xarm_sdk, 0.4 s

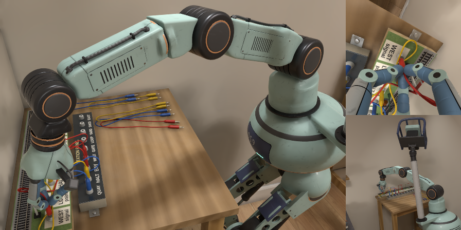R 674 221 88, 21 0 -98, 98 -4 21, 2, tips 0 -9 145, 8 5 145, -8 4 145. Base. Camera 557 744 612, -24 -80 -55, -96 29 0
arm.set_servo_cartesian([673.8, 220.9, 87.6, 168.0, -0.3, 87.5])
arm.set_gripper_position(11)
arm.move_thumb(0.0, -8.5, 145.4)
arm.move_index(8.1, 4.7, 145.3)
arm.move_middle(-7.7, 4.3, 145.3)
base.move(0.0, 0.0, 0.0)

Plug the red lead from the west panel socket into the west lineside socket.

arm.set_servo_cartesian([673.8, 220.9, 87.1, 167.9, -0.3, 87.5])
arm.set_gripper_position(65)
arm.move_thumb(0.0, 6.8, 136.2)
arm.move_index(-11.4, -6.3, 131.2)
arm.move_middle(12.1, -6.9, 131.3)
base.move(0.2, 0.0, 0.0)
